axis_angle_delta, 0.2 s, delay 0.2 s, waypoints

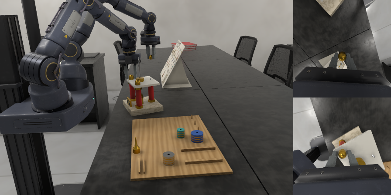R 354 211 161, 0 0 -100, 99 -12 0, 35. L 463 450 222, 0 0 -100, -85 52 0, 25. Base. Camera 481 -1149 483, -4 95 -31, 100 2 -6

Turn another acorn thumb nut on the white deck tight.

right position: 0.0 0.0 1.1; rotation: -0.15 -0.43 0.89 0.3
left position: 0.0 0.0 0.0; gripper: 1.8
base: 0.0 0.0 0.0
